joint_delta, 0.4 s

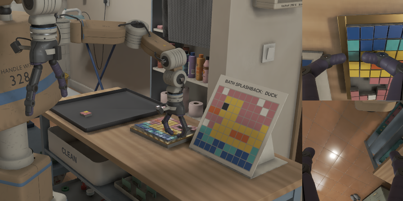R joints 154 30 -126 108 -76 50 67, 336 -269 357, 0 0 -100, 0 100 0, 126, tips 0 -74 146, 0 74 147. L joints 89 39 -110 70 -67 5 95, 463 375 28, 4 -1 -100, -88 47 -4, 23, tips 0 22 130, 0 -18 131. Torso joints 525. Base. Camera 908 -1108 688, -33 89 -32, 94 35 1

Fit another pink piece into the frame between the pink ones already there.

Ri500500500 L561491474501459551506499t500497500i500500500 B500500500
